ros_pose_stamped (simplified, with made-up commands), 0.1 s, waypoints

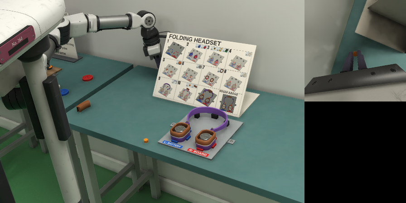R 865 -226 777, 5 -18 -98, -96 -27 0, 13. Base. Camera -682 -715 1546, 82 29 -49, 27 -96 -10
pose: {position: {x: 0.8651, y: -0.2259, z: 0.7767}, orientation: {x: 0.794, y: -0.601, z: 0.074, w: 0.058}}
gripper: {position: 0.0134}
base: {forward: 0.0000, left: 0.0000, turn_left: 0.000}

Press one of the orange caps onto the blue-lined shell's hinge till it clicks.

pose: {position: {x: 0.8092, y: -0.1941, z: 0.8058}, orientation: {x: 0.697, y: -0.711, z: 0.064, w: 0.074}}
gripper: {position: 0.0003}
base: {forward: 0.0002, left: 0.0006, turn_left: 0.000}
